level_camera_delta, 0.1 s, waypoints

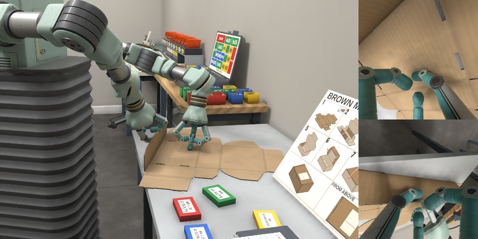R -88 409 1123, 25 86 44, 20 -49 85, 11, tips 0 2 146, 17 10 108, -16 10 108. L 48 468 1199, -16 96 -23, 12 25 96, 13, tips 0 -6 142, 17 -10 109, -16 -9 108. Base. Camera 478, 1 29 96, 100 -2 0

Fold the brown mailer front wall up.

R463512448495493503499t500498501i500500500m500500500 L495521505504500502520t500541515i500500500m500501501 B500500500
